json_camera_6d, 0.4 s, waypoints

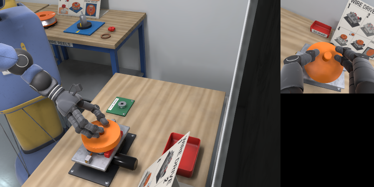R -147 117 933, 79 61 9, -21 40 -89, 47, tips 0 -36 177, 15 34 178, -15 34 178. Base. Camera 809, -6 -79 -61
{"arm": {"position": [-0.147, 0.117, 0.933], "rotation": [0.583, -0.684, -0.439, -0.209, 0.395, -0.894], "gripper": 0.047, "thumb": [0.000, -0.036, 0.177], "index": [0.015, 0.034, 0.178], "middle": [-0.015, 0.034, 0.178]}, "base": [0.000, 0.000, 0.000]}

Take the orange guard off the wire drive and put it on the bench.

{"arm": {"position": [-0.148, 0.119, 0.935], "rotation": [0.581, -0.687, -0.435, -0.210, 0.390, -0.896], "gripper": 0.044, "thumb": [0.000, -0.032, 0.177], "index": [0.015, 0.030, 0.178], "middle": [-0.015, 0.030, 0.178]}, "base": [0.000, 0.000, 0.000]}
